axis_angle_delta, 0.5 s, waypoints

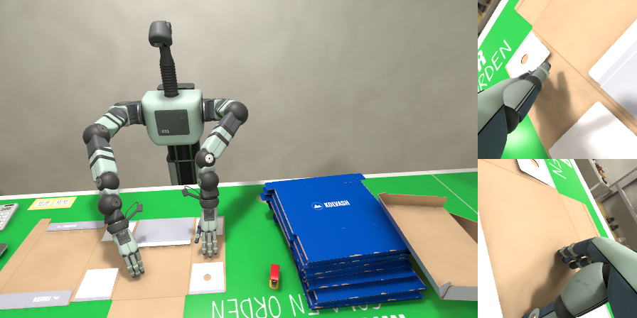R 693 -73 12, 2 2 -100, 86 52 3, 81, tips 13 -8 103, 18 89 104, 3 90 105, -11 90 102. L 605 158 25, -26 -2 -97, -97 -1 26, 25, tips 46 -87 62, 22 -121 81, 3 -129 86, -15 -122 82. Base. Camera 1311 233 766, -85 5 -53, 7 100 -1

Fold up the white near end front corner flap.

right position: -0.2 -0.2 -1.1; rotation: -0.38 0.92 -0.05 1.7; gripper: 7.0; thumb: 0.0 0.2 0.0; middle: 0.0 -0.4 0.1
left position: 0.1 0.0 -1.1; rotation: 0.02 1.00 -0.07 0.1; gripper: 2.5; thumb: 0.0 0.0 0.0; index: 0.0 0.0 0.0; middle: 0.0 0.0 0.0; ring: 0.0 0.0 0.0
base: 0.0 0.0 0.0
